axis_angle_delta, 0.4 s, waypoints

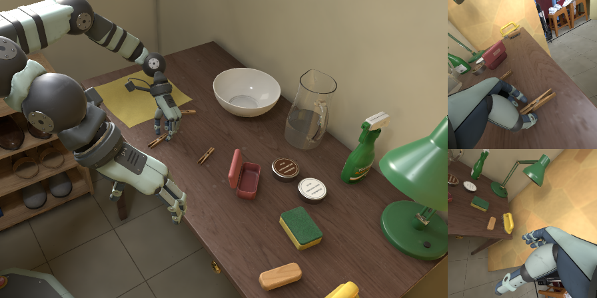R 542 4 341, 0 0 -100, 100 0 0, 81, tips 13 -10 103, 18 89 104, 3 90 105, -11 90 102. L 427 485 16, -16 -29 -94, -87 49 -1, 15, tips 13 -20 104, 13 -59 106, 5 -36 63, -9 -34 55. Camera 675 -347 826, -6 71 -70, 99 15 8

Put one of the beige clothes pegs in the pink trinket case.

right position: 0.0 0.0 0.0; rotation: 0.61 -0.78 -0.13 0.1
left position: -0.1 0.1 -0.5; thumb: 0.0 0.0 0.0; index: 0.0 0.0 -0.1; middle: 0.0 0.0 0.0; ring: 0.0 0.0 0.0
